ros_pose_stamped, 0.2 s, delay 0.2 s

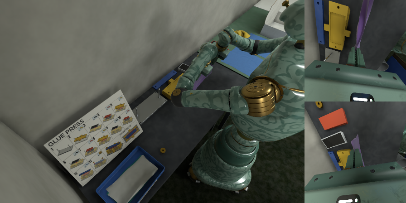R 404 -129 189, 13 1 -99, -99 -6 -13, 2. L 397 55 188, 12 1 -99, -99 -6 -12, 3. Base. Camera 30 794 992, 43 -43 -80, -71 -71 0
right_pose: {position: {x: 0.4044, y: -0.1295, z: 0.1885}, orientation: {x: -0.727, y: 0.683, z: -0.047, w: 0.048}}
right_gripper: {position: 0.0022}
left_pose: {position: {x: 0.3967, y: 0.0548, z: 0.1876}, orientation: {x: -0.728, y: 0.683, z: -0.038, w: 0.044}}
left_gripper: {position: 0.0030}
base: {forward: 0.0000, left: 0.0000, turn_left: 0.000}

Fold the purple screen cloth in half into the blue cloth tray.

right_pose: {position: {x: 0.4043, y: -0.1287, z: 0.1887}, orientation: {x: -0.727, y: 0.683, z: -0.048, w: 0.048}}
right_gripper: {position: 0.0018}
left_pose: {position: {x: 0.3965, y: 0.0556, z: 0.1875}, orientation: {x: -0.728, y: 0.683, z: -0.039, w: 0.044}}
left_gripper: {position: 0.0031}
base: {forward: 0.0093, left: 0.1107, turn_left: 0.205}
